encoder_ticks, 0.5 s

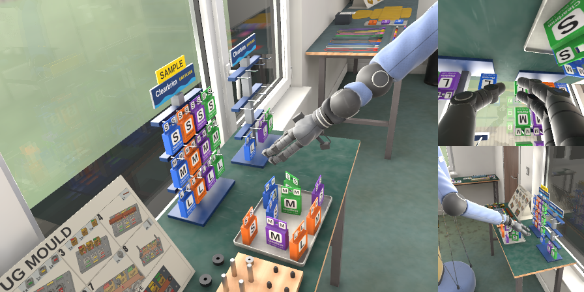R joints 55 59 -99 104 4 -33 -5, 800 -306 113, 74 21 -64, -24 97 5, 22, tips 0 -23 176, 15 22 178, -15 22 178. Torso joints 916. Base. Camera 325 494 692, 57 -65 -50, -80 -59 -13
2671,2719,920,3232,2091,1675,1988,22,0,-23,176,15,22,178,-15,22,178,916,0,0,2048

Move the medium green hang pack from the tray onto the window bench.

2802,2662,961,3277,1545,1719,2345,17,0,-21,177,15,18,177,-15,19,178,918,0,0,2048
